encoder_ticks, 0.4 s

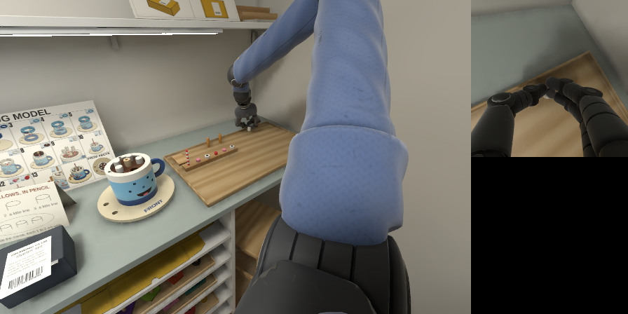R joints -12 130 -28 96 -44 -2 -114, 559 -1011 53, 14 -57 -81, -79 -55 25, 4, tips 0 -16 175, 15 3 174, -15 18 178. Torso joints 555. Base. Head -60 32. Camera 99 -87 493, 43 -73 -53, -86 -51 0
1908,3522,1724,3140,1552,2024,746,4,0,-16,175,15,3,174,-15,18,178,555,0,0,2048,1370,2408

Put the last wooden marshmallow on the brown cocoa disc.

1919,3533,1723,3138,1545,2041,742,0,0,-8,172,15,2,174,-15,6,174,555,0,0,2048,1370,2408
